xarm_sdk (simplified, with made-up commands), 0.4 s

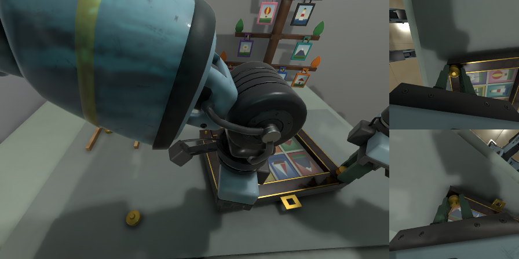R 389 -354 74, 1 0 -100, -66 75 -1, 25. L 378 -86 67, 0 1 -100, 96 -28 -1, 25. Base. Camera 251 -9 372, 71 -8 -70, -11 -99 0
right.set_servo_cartesian([389.4, -353.5, 73.6, -179.7, 0.3, -138.7])
right.set_gripper_position(192)
left.set_servo_cartesian([377.6, -86.4, 66.8, -179.6, -0.4, 73.5])
left.set_gripper_position(191)
base.move(0.0, 0.0, 0.0)

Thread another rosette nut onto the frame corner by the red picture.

right.set_servo_cartesian([390.7, -357.3, 69.2, -179.7, 0.3, -137.7])
right.set_gripper_position(147)
left.set_servo_cartesian([377.8, -86.5, 65.7, -179.7, -0.4, 73.5])
left.set_gripper_position(148)
